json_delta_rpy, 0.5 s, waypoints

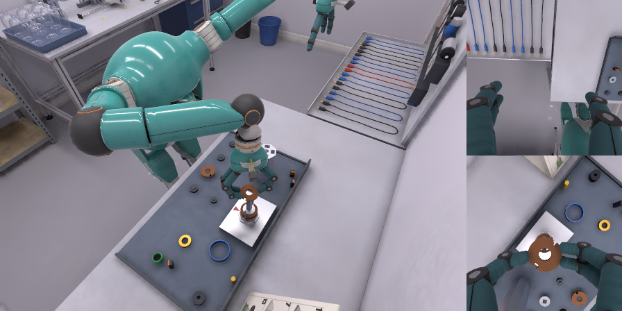R 567 -239 147, 16 -18 -97, -73 -68 0, 41, tips 0 -29 129, 12 28 130, -12 29 130. L 485 348 301, 0 0 -100, 0 -100 0, 126, tips 0 75 145, 12 -74 147, -12 -74 147. Base. Camera 748 -564 728, -38 54 -76, 83 55 -2

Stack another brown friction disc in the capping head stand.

{"right": {"position": {"x": 0.9, "y": 0.7, "z": -24.1}, "rotation": {"roll": -0.4, "pitch": 0.2, "yaw": 0.0}, "grip": 0.21, "thumb": {"thumb_x": 0.0, "thumb_y": 5.5, "thumb_z": -1.9}, "index": {"index_x": 0.0, "index_y": -3.4, "index_z": -1.8}, "middle": {"middle_x": 0.0, "middle_y": -4.5, "middle_z": -1.3}}, "base": {"forward": -0.1, "left": -0.1, "turn_left": 0.0}}
